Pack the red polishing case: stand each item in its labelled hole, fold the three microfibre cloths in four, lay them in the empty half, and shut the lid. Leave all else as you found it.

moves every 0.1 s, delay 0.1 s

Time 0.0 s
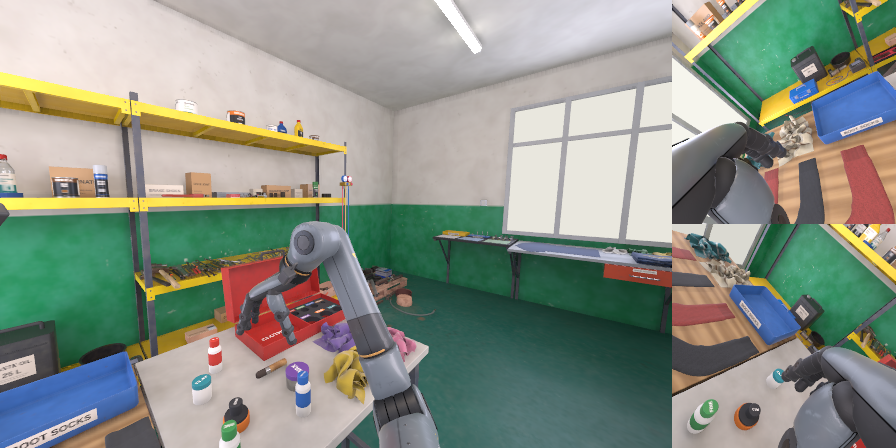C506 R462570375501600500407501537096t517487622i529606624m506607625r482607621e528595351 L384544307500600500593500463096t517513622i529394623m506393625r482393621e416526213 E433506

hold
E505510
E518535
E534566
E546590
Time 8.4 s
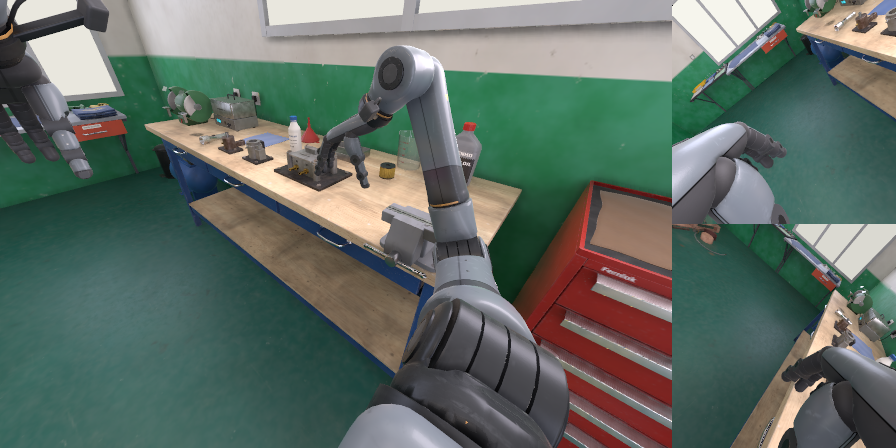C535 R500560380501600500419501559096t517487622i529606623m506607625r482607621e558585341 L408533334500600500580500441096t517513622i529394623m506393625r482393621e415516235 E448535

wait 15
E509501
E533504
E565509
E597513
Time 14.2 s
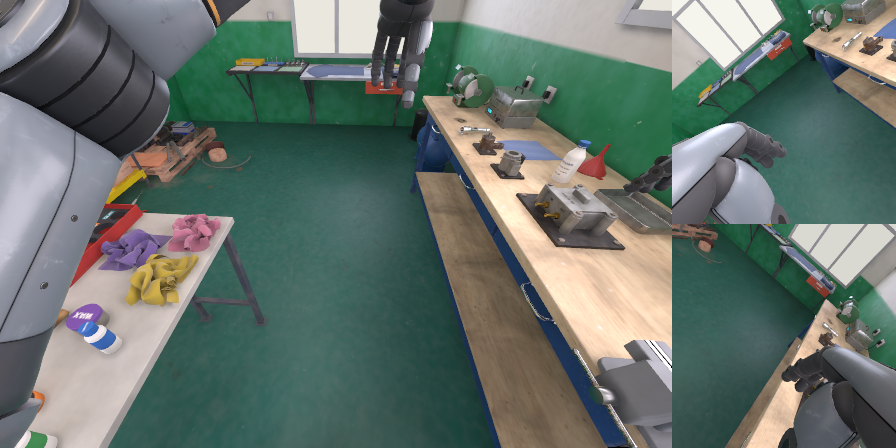C542 R618558324501600500495500600096t517487622i529606623m506607625r482607621e623583254 L525531368500600500503500400096t517513622i529394623m506393625r482393621e452514302 E500542

R494501505502493497500
R492501507503490496500e500501499
R489501508504486495500e501500496
R486502509506483494500e500501496
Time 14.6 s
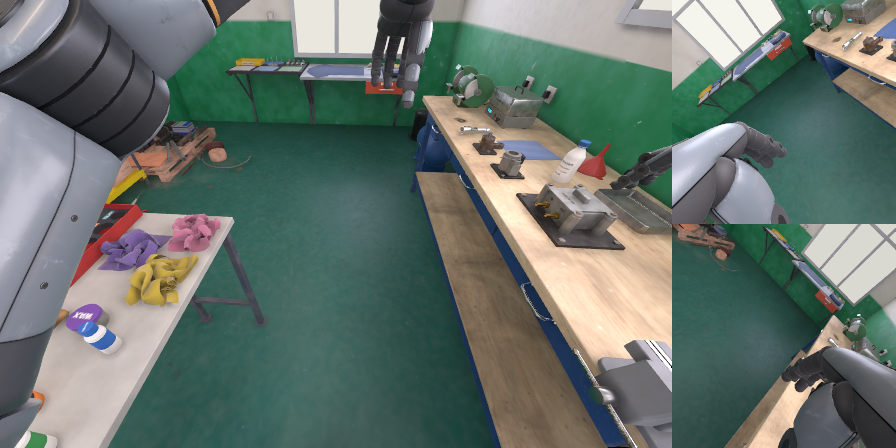C542 R614558327507600506477496597096t517487622i529606623m506607625r482607621e623583254 L525531368500600500503500400096t517513622i529394623m506393625r482393621e452514302 E500542

R483502510507481493500e500503496
R480502512508479492500e500502497
R477502514509476492500e499504499
R473502514511474492500e499504498
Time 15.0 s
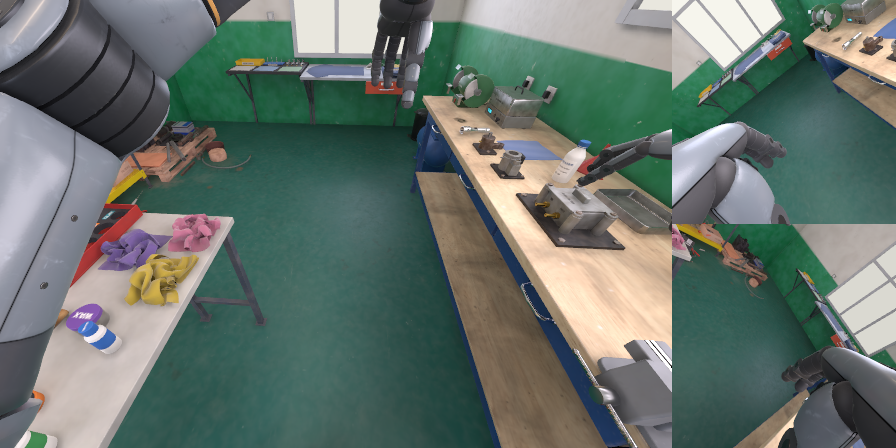C542 R606559333514597521448489585096t517487622i529606623m506607625r482607621e623584253 L525531368500600500503500400096t517513622i529394623m506393625r482393621e452514302 E500542

R470502514513473492500e499504496
R468502513515472492500e499504495
R465500513517472493500e499505495
R462499512519472494500e499505496
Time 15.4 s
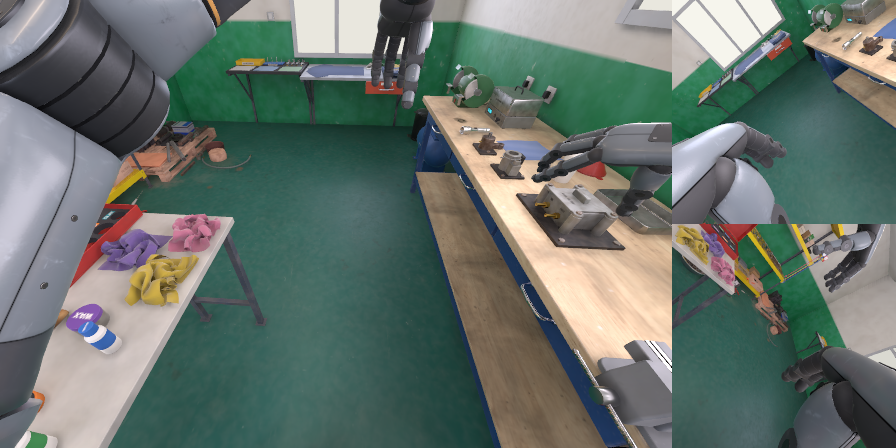C542 R591560339510587547417481552096t517487622i529606623m506607625r482607621e622585251 L525531368500600500503500400096t517513622i529394623m506393625r482393621e452514302 E500542

R461497511521472496500e499505495
R460495510523474498500e498506494
R460493509525476499500e498506494
R462491508526479500500e498506494
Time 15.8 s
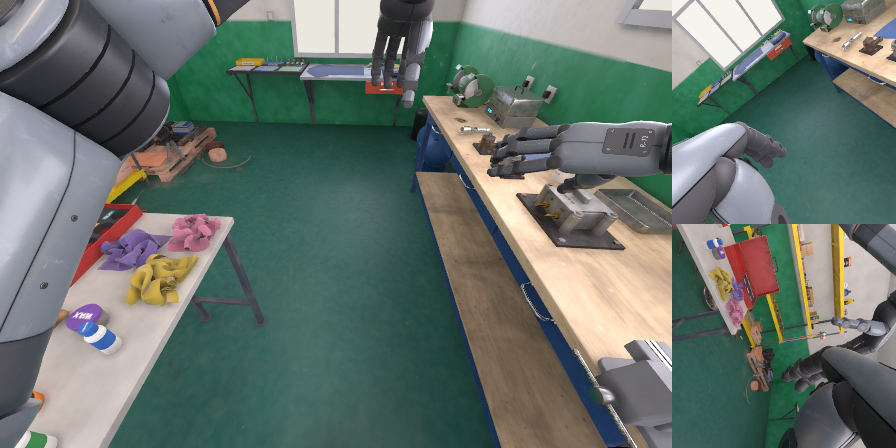C542 R573557344489566574404475508096t517487622i529606623m506607625r482607621e622587249 L525531368500600500503500400096t517513622i529394623m506393625r482393621e452514302 E500542

R465489507527483503500e498506493
R469488507527487505500e498506492
R475488508526491506500e498506493
R482488510525496506500e498506493
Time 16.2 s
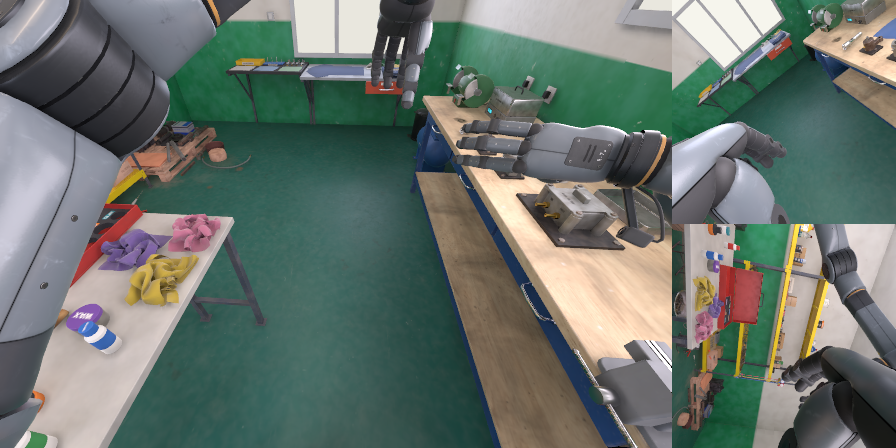C542 R559550348469531590407471477096t517487622i529606623m506607625r482607621e622589246 L525531368500600500503500400096t517513622i529394623m506393625r482393621e452514302 E500542

R489491512523502507500e498506492
R496496515520507507500e498507491
R502503517517511505500e497507491
R508511519513515503500e497506491
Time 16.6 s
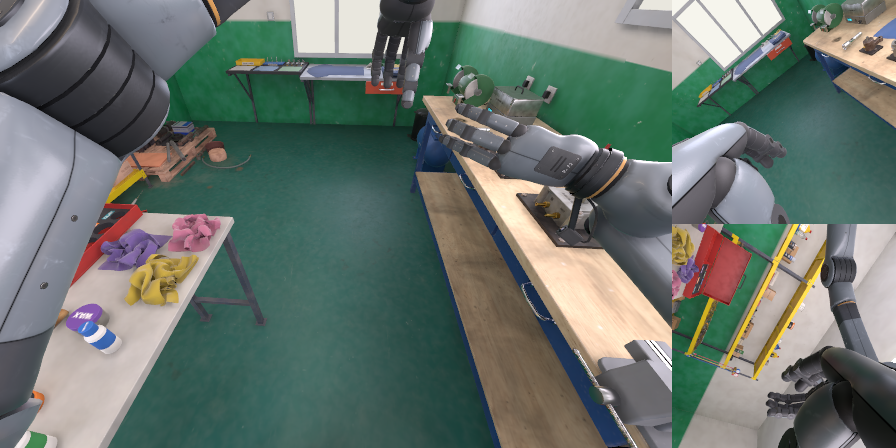C542 R557548356478497598407469479096t517487622i529606623m506607625r482607621e621591243 L525531368500600500503500400096t517513622i529394623m506393625r482393621e452514302 E500542

R514521520507518502500e497507490
R519532521500520501500e498505490
R523541520492519503500e498504491
R524543517485516508500e498503493
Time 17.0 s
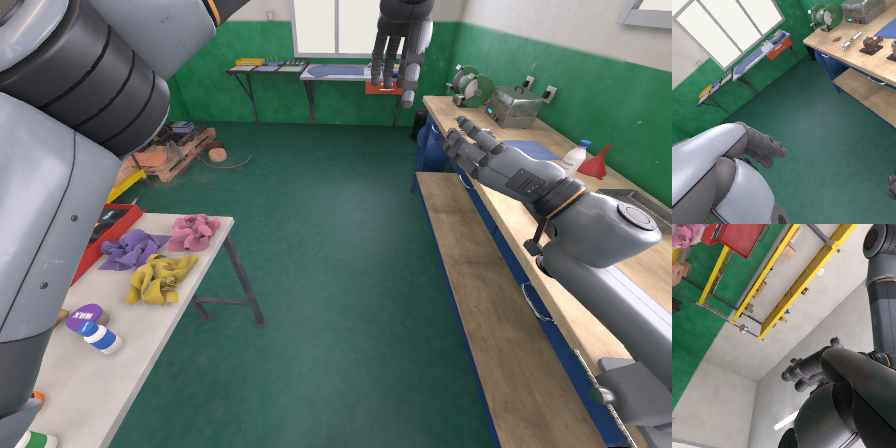C542 R565560364503499600406467503096t517487622i529606623m506607625r482607621e620592239 L525531368500600500503500400096t517513622i529394623m506393625r482393621e452514302 E500542

R522540514480511515500e499501496
R518535511478507521500e500501499
R514534510476506523500e500501503
R511534512475507522500e499501510
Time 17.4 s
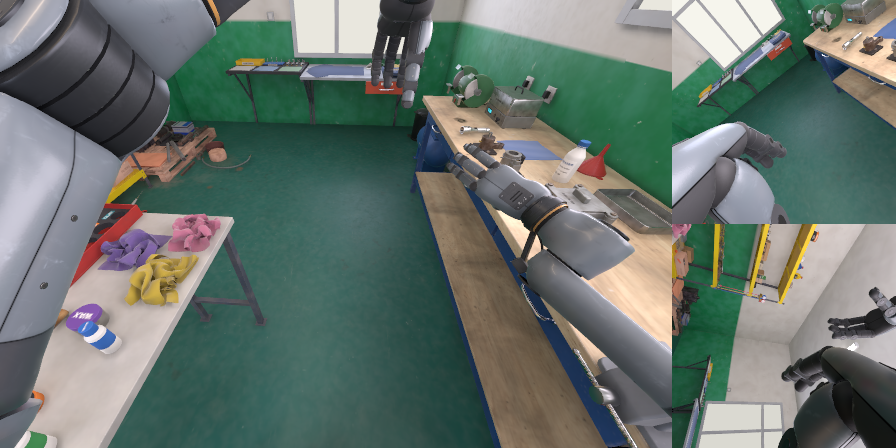C542 R574580370511540591422447533096t517487622i529606623m506607625r482607621e620593239 L525531368500600500503500400096t517513622i529394623m506393625r482393621e452514302 E500542

R505535514474507518500e498502518
R499535514472506514500e497503524
R492532511472504511500e496502528
R487527506474502508500e496500528 L499500500
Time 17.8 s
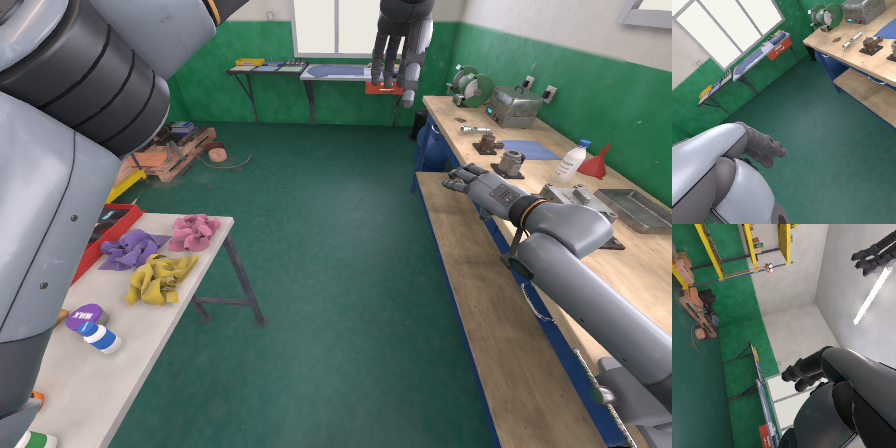C542 R573595375507572569435451557096t517487622i529606623m506607625r482607621e618594248 L525531368500600500503500400096t517513622i529394623m506393625r482393621e452513302 E500542

R484523501475499505500e496498527
R481520496476497503500e495497526
R480516492478496502500e496496523
R481512490480495502500e496496521
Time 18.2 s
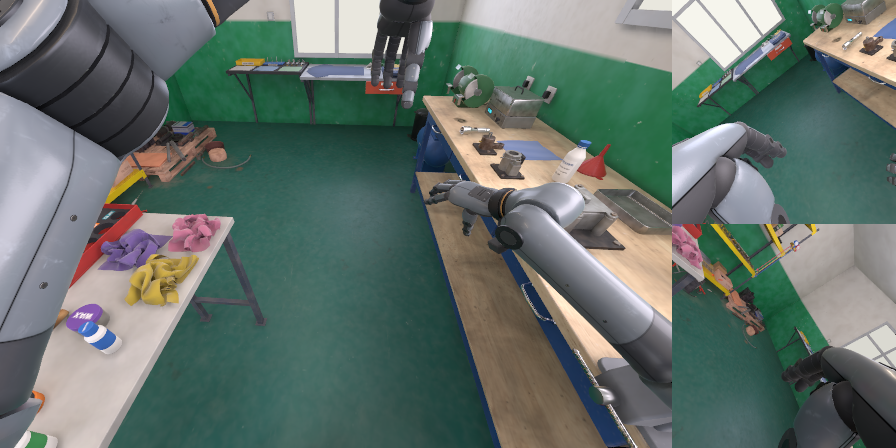C542 R564606371501593535433474570096t517487622i529606623m506607625r482607621e616593260 L525531368500600500503500400096t517513622i529394623m506393625r482393621e452513302 E500542

R482509488482494501500e496496519
R483506487484494500500e496495517
R485504487486494500500e496495516
R487502488488494500500e496496514
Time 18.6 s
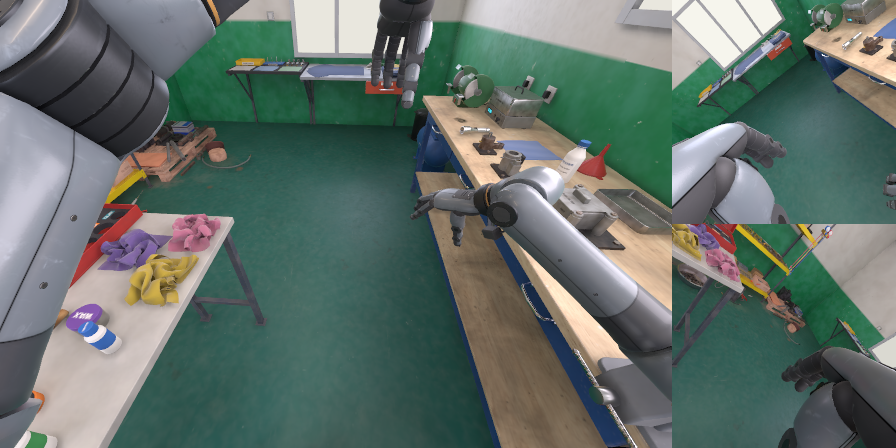C542 R557609365499599515427489568096t517487622i529606623m506607625r482607621e614591267 L525531368500600500503500400096t517513622i529394623m506393625r482393621e452514302 E500542

R489501489490495500500
R492500491492496499500
R494499493494496499500
R496499495496497500500
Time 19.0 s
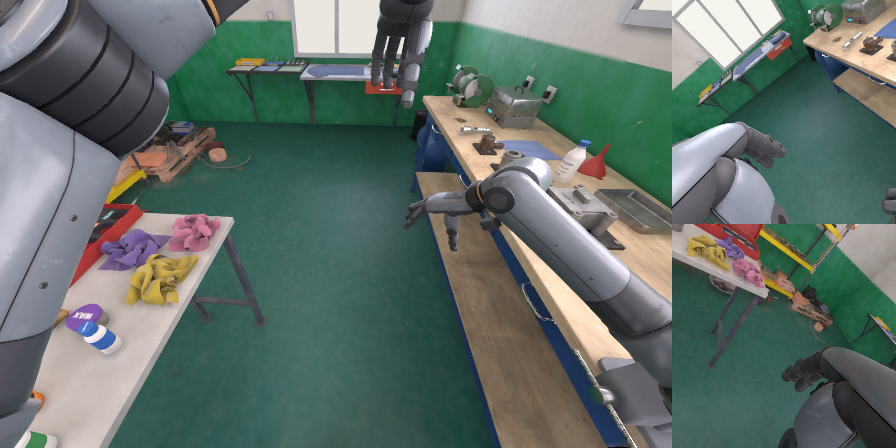C542 R553609360500600502422499563096t517487622i529606623m506607625r482607621e613590271 L525531368500600500503500400096t517513622i529394623m506393625r482393621e452514302 E500542

R498500498498499500500
R499500499499500500500
hold
hold
hold
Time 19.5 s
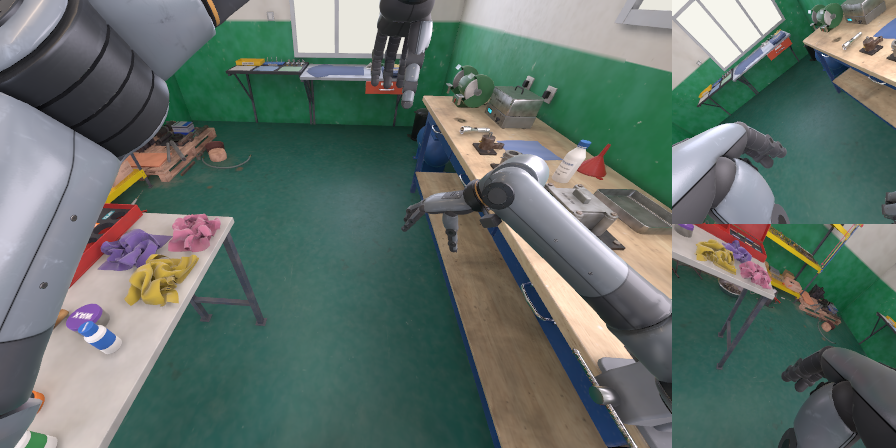C542 R553609360500600500422500563096t517487622i529606623m506607625r482607621e613589272 L525531368500600500503500400096t517513622i529394623m506393625r482393621e452514302 E500542

L501500499500500499500
L504502499499501497500
L508504498498501493500
L514506496496501488500
L519507494495502482500e490510507
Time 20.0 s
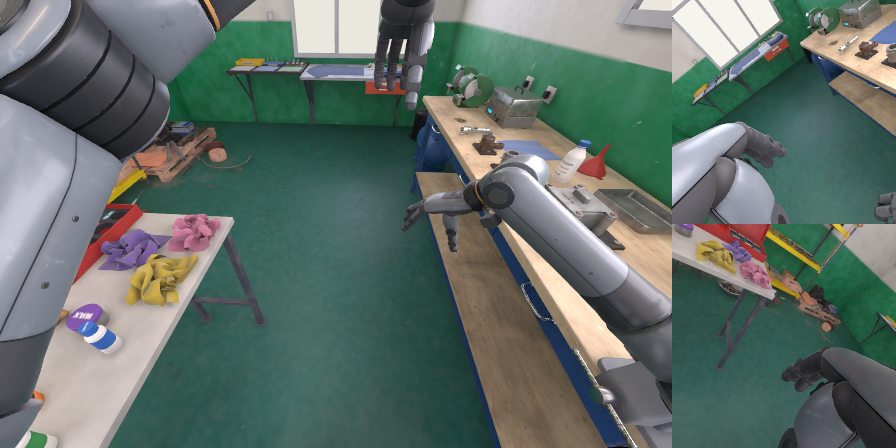C542 R553609360500600500422500563096t517487622i529606623m506607625r482607621e613589272 L529533367511599497501497400096t517513622i529394623m506393625r482393621e451516303 E500542

L523506491493502477500e486512507
L526502487490501473500e484516508
L527497483486500468500e481520509
R500500500 L526490481482498464500e479524509
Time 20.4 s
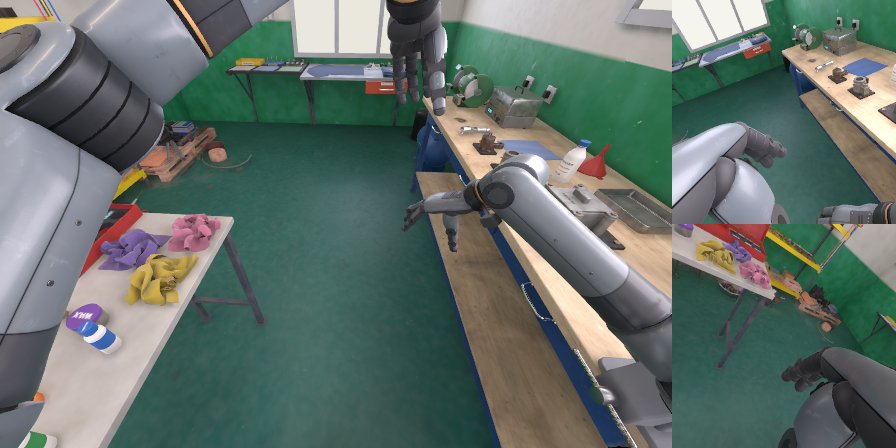C542 R553609360500600500422500563096t517487622i529606623m506607625r482607621e613589272 L541533363543589486496486401096t517513622i529394623m506393625r482393621e444523307 E500542

L522481480477496460500e476527508
L515470480472495456500e474529507
L505460482467495454500e472532505
L494452485463495454500e473534503
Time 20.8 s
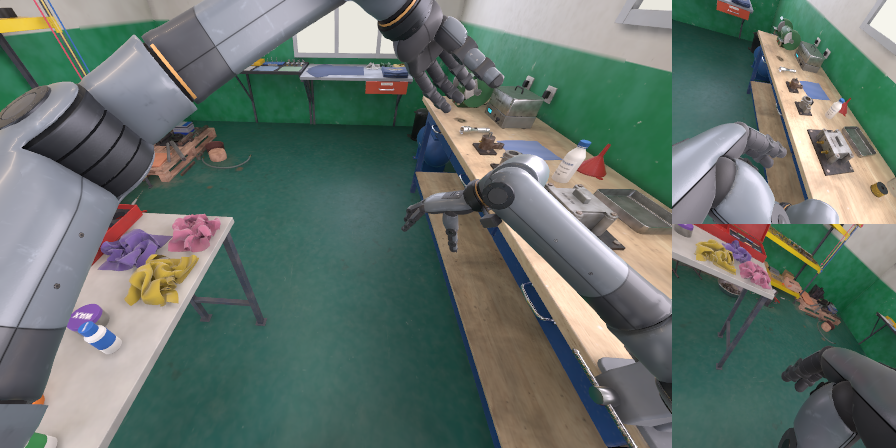C542 R553609360500600500422500563096t517487622i529606623m506607625r482607621e613589272 L551521354587538467484457411096t517513622i529394623m506393625r482393621e433535309 E500542

L484448490461496454500e473534500
L475447497459497454500e475533498
L466451506459498456500e479534497
L458460516458498459500e481534495
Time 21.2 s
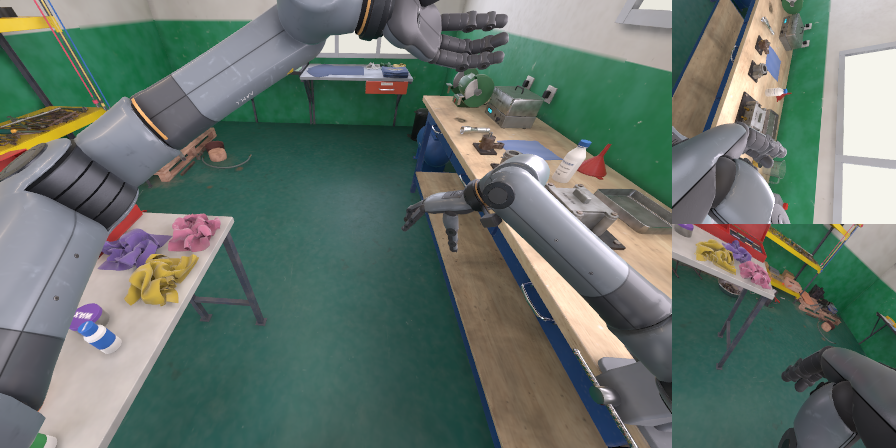C542 R553609360500600500422500563096t517487622i529606623m506607625r482607621e613589272 L543496351586455475450436442096t517513622i529394623m506393625r482393621e422548308 E500542

L452473527456497461500e481532493
L448489537454496464500e482533491
L447508543452495467500
L449528545450495471500e483532488
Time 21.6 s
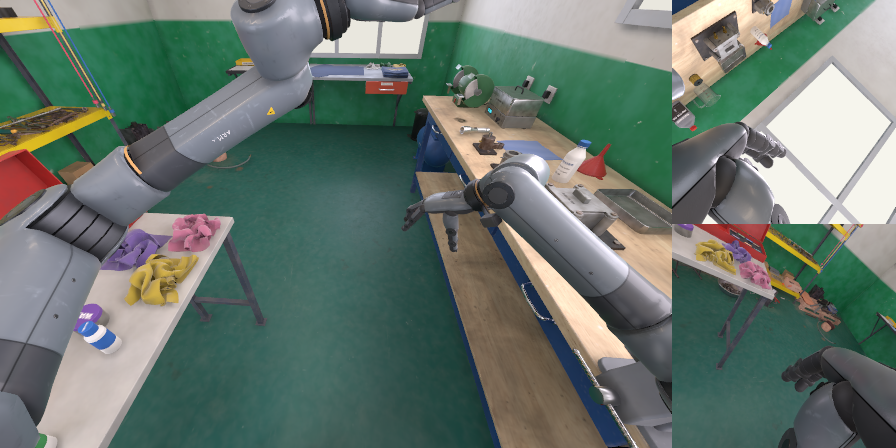C542 R553609360500600500422500563096t517487622i529606623m506607625r482607621e613589272 L516486368540415534414452482096t517513622i529394623m506393625r482393621e414561304 E500542

L455547541449495475500e484529487
L462565534447495480500e484528485
L468578524447495483500e485526484
L474587513448495487500e486525483
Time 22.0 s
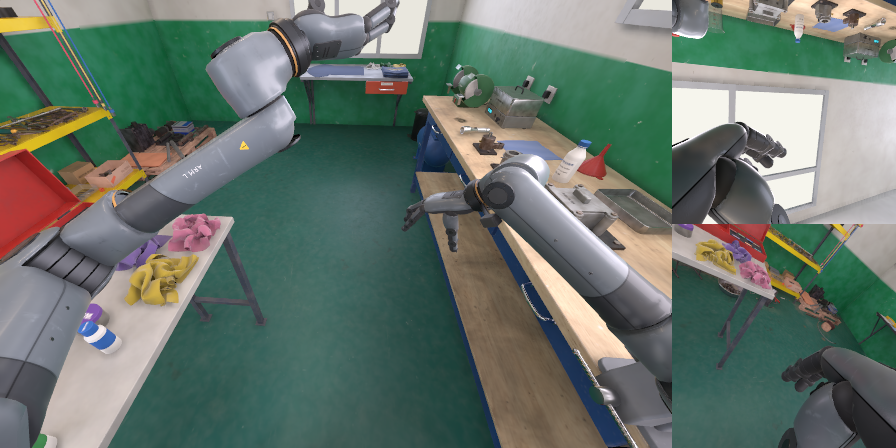C542 R553609360500600500422500563096t517487622i529606623m506607625r482607621e613589272 L497514385512457589402479503096t517513622i529394623m506393625r482393621e407573298 E500542

L473592504448494489500e486522482
L467594497447492489500e483520479
L457593492446488487500e482518477
L447590489446483485500e481516474
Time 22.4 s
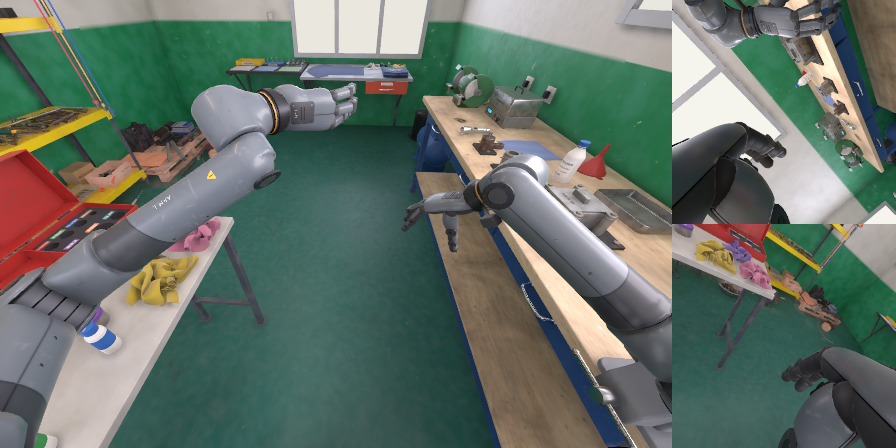C542 R553609360500600500422500563096t517487622i529606623m506607625r482607621e613589272 L485553385501524597400499501096t517513622i529394623m506393625r482393621e399583288 E500542

L441583485448479483500e482514473
L442572480453477484500
L449559475458478487500
L458547473464480489500
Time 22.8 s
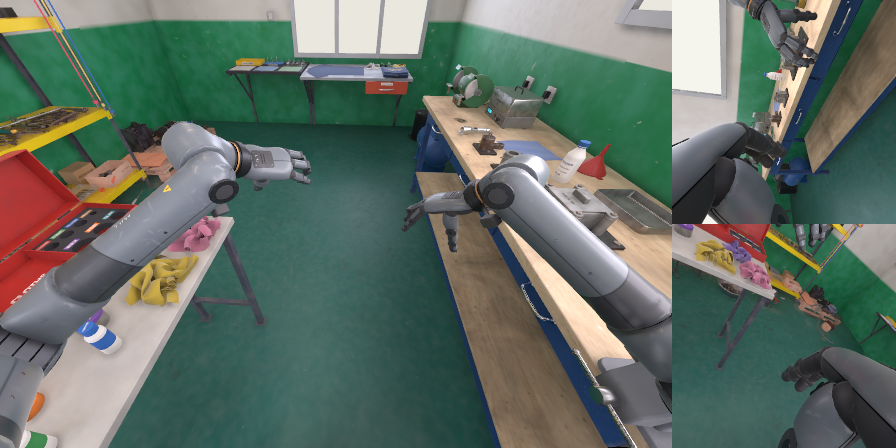C542 R553609360500600500422500563096t517487622i529606623m506607625r482607621e613589272 L458593373492588547409513461096t517513622i529394623m506393625r482393621e392588276 E500542

L465537474469482491500
L472528476475485493500
L479519480481489495500
L486513485486492497500
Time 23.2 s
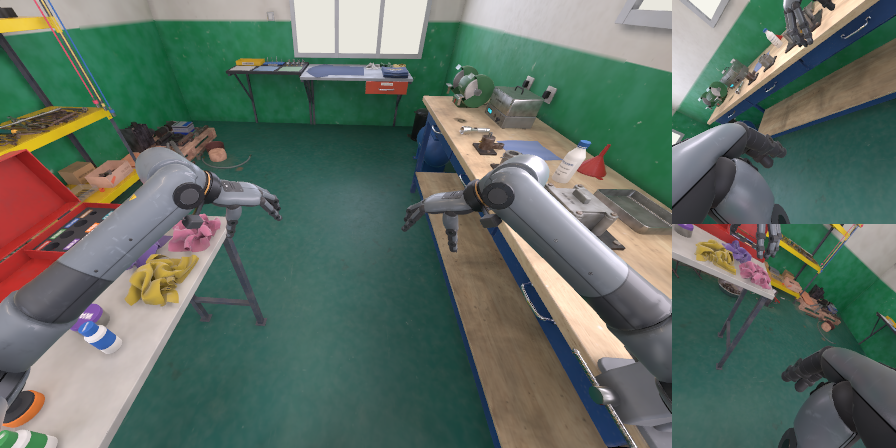C542 R553609360500600500422500563096t517487622i529606623m506607625r482607621e613589272 L445607360498600509422504438096t517513622i529394623m506393625r482393621e388589268 E500542

L492508491491495498500
L496503496496497499500
hold
hold
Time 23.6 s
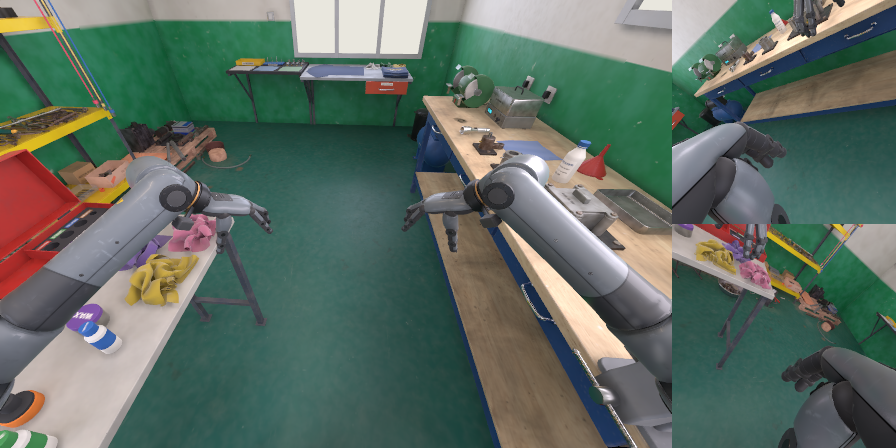C542 R553609360500600500422500563096t517487622i529606623m506607625r482607621e613589272 L443609357500600500425500434096t517513622i529394623m506393625r482393621e387589266 E500542

hold
B503500501
B510500502
B520500505
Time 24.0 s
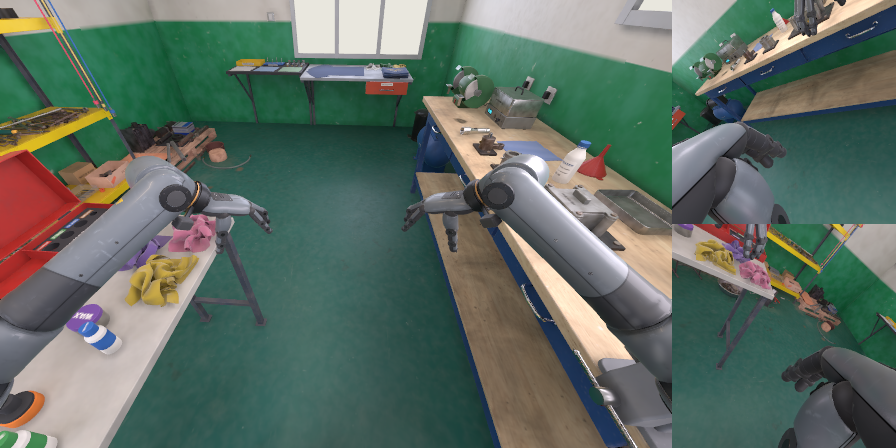C542 R553609360500600501422500563096t517487622i529606623m506607625r482607621e613589272 L443609358500600501425501434096t517513622i529394623m506393625r482393621e387589267 E500542

L500502504499500500500 B530500508
B539500510
L500502503 B547501512
B554501514
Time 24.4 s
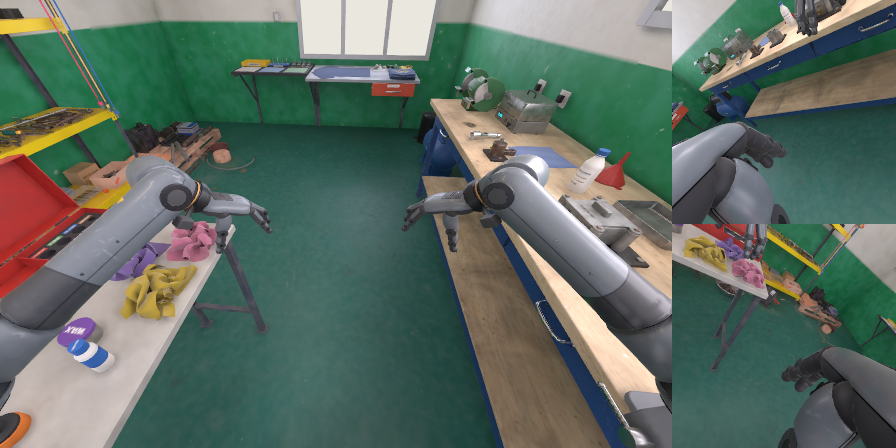C542 R553609360500600500422500563096t517487622i529606623m506607625r482607621e613589272 L443609358500600500425500434096t517513622i529394623m506393625r482393621e387589267 E500542

B559501514
B563501513
B565501515
B565501515
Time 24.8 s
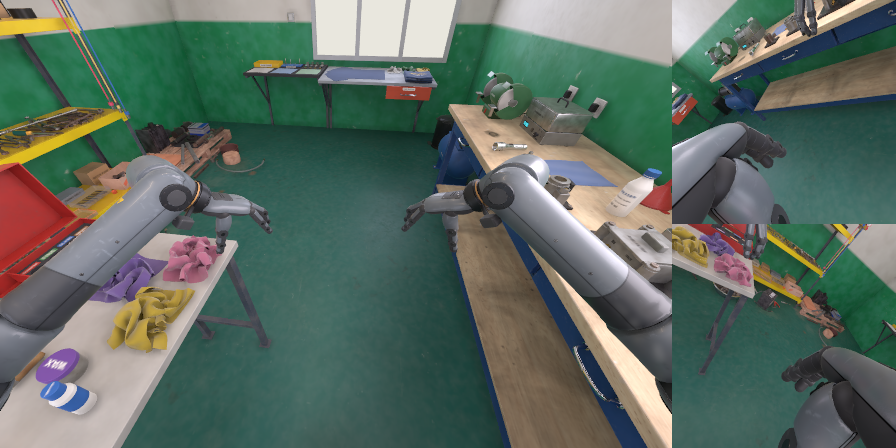C542 R553609360500600500422500563096t517487622i529606623m506607625r482607621e613589272 L443609357500600500425500434096t517513622i529394623m506393625r482393621e387589267 E500542

B564501515
B562501514
B557501513
B551501511
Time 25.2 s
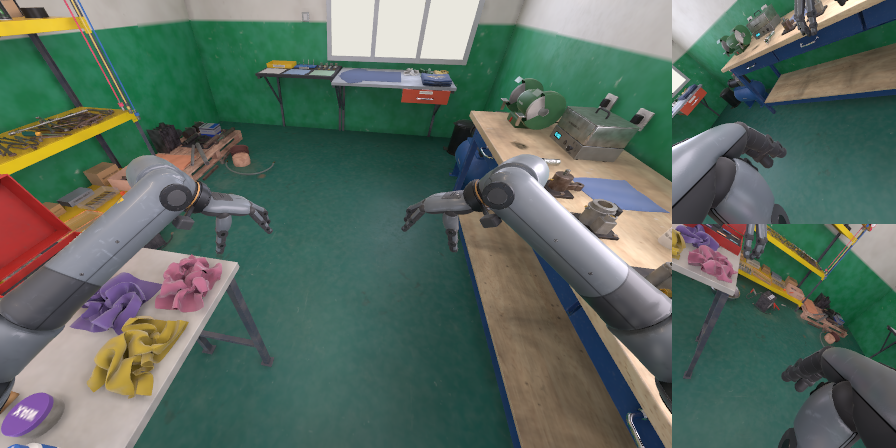C542 R553609360500600500422500563096t517487622i529606623m506607625r482607621e613589271 L443609357500600500425500434096t517513622i529394623m506393625r482393621e387589266 E500542

B544500510
B535500507
B526500506
B517500505
